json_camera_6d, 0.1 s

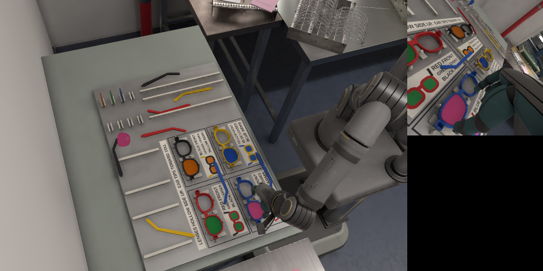R 154 190 1102, -5 52 85, -35 -81 47, 40, tips 12 4 105, 12 75 105, 5 36 62. Base. Camera 1088, 9 -52 -85
{"arm": {"position": [0.154, 0.190, 1.102], "rotation": [-0.936, 0.275, -0.222, -0.350, -0.811, 0.469], "gripper": 0.040, "thumb": [0.012, 0.004, 0.105], "index": [0.012, 0.075, 0.105], "middle": [0.005, 0.036, 0.062]}, "base": [0.000, 0.000, 0.000]}

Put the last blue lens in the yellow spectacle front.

{"arm": {"position": [0.154, 0.190, 1.102], "rotation": [-0.936, 0.275, -0.222, -0.350, -0.811, 0.469], "gripper": 0.056, "thumb": [0.012, -0.009, 0.104], "index": [0.012, 0.088, 0.104], "middle": [0.005, 0.037, 0.062]}, "base": [0.000, 0.000, 0.000]}
